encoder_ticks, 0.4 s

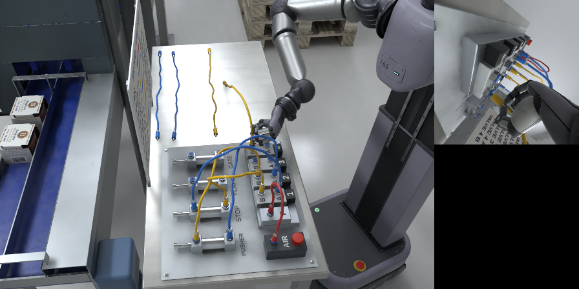R joints 56 59 83 128 -27 56 -159, 481 -91 89, 86 -35 -37, 37 93 0, 1, tips 15 29 90, 16 48 91, 5 37 61, -8 34 55. Torso joints 847. Base. Camera 892 588 893, -29 -62 -73, -91 42 -1
2690,2717,2988,3507,1739,2689,244,1,15,29,90,16,48,91,5,37,61,-8,34,55,847,0,0,2048

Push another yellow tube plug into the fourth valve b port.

2687,2708,2985,3500,1733,2692,248,0,15,32,88,16,44,90,5,37,57,-8,34,51,847,0,0,2048
